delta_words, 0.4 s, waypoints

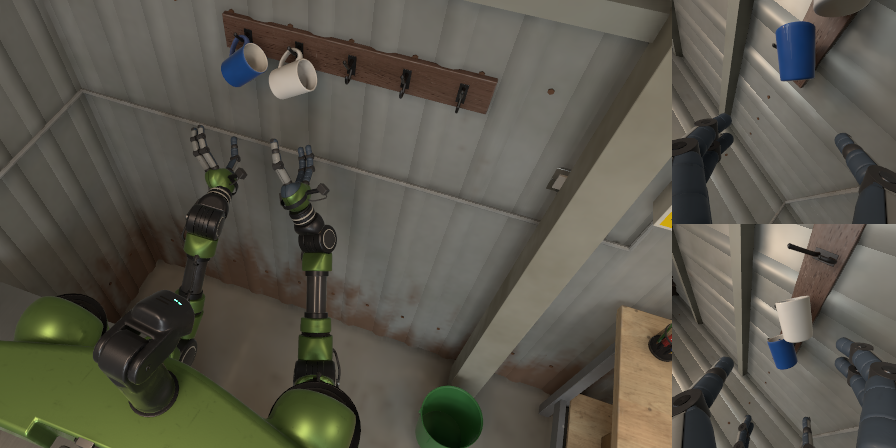R -74 936 885, -15 -51 85, 52 69 50, 112, tips 0 -65 146, 12 64 147, -12 64 147. L -267 979 958, -15 -46 88, 54 70 46, 112, tips 0 66 145, 12 -64 147, -12 -63 147. Camera 2333, 3 81 58, 100 -4 0

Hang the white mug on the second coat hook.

done
